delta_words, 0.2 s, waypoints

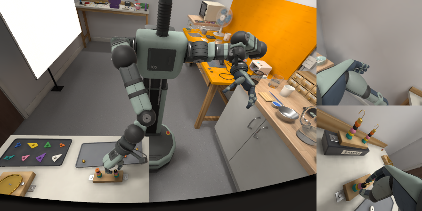R -123 613 258, 1 100 1, -88 1 -48, 11, tips 12 22 104, 12 55 105, 5 36 59, -8 34 52. L 328 332 427, -57 52 -64, -77 -8 63, 81, tips 13 10 103, 18 -89 104, 3 -89 105, -11 -90 102. Base. Camera 682, 6 68 73, 100 -9 0

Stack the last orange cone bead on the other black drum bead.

R right 0 open 1t500500500i500501500m500500503r500500502 L right 0 tipaway 0 B500500500
